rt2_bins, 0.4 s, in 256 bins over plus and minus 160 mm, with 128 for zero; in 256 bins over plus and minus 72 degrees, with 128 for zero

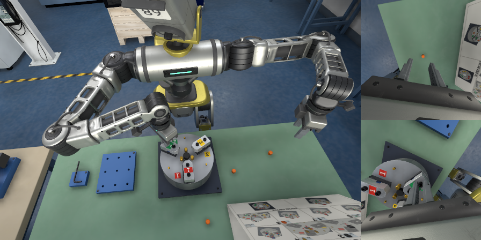R 263 -84 147, 3 -1 -100, -80 -60 -2, 12. L 289 400 181, 0 0 -100, 93 -36 0, 42. Base. Camera 610 -21 757, -59 0 -81, 9 99 -6

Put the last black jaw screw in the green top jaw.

0 128 128 128 128 128 127 205 128 128 128 128 128 128 158 128 128 128
